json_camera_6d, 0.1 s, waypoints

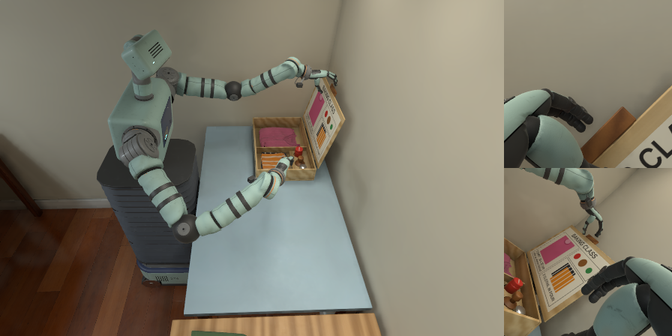R 130 7 1109, 29 24 93, 44 -90 9, 48, tips 12 9 104, 18 69 105, 4 69 106. L 350 -370 1328, 56 58 60, -83 43 36, 56, tips 13 -5 104, 18 -74 105, 4 -74 106. Base. Camera 1042, 2 -72 -70
{"right": {"position": [0.130, 0.007, 1.109], "rotation": [-0.852, -0.377, 0.364, 0.436, -0.895, 0.093], "gripper": 0.048, "thumb": [0.012, 0.009, 0.104], "index": [0.018, 0.069, 0.105], "middle": [0.004, 0.069, 0.106]}, "left": {"position": [0.350, -0.370, 1.328], "rotation": [0.048, 0.697, -0.715, -0.828, 0.428, 0.361], "gripper": 0.056, "thumb": [0.013, -0.005, 0.104], "index": [0.018, -0.074, 0.105], "middle": [0.004, -0.074, 0.106]}, "base": [0.000, 0.000, 0.000]}

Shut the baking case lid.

{"right": {"position": [0.129, 0.006, 1.109], "rotation": [-0.848, -0.379, 0.370, 0.440, -0.893, 0.095], "gripper": 0.048, "thumb": [0.013, 0.009, 0.104], "index": [0.018, 0.069, 0.105], "middle": [0.003, 0.068, 0.106]}, "left": {"position": [0.354, -0.368, 1.329], "rotation": [0.049, 0.697, -0.715, -0.824, 0.433, 0.366], "gripper": 0.056, "thumb": [0.013, -0.005, 0.104], "index": [0.018, -0.074, 0.105], "middle": [0.004, -0.073, 0.105]}, "base": [0.000, 0.000, 0.000]}
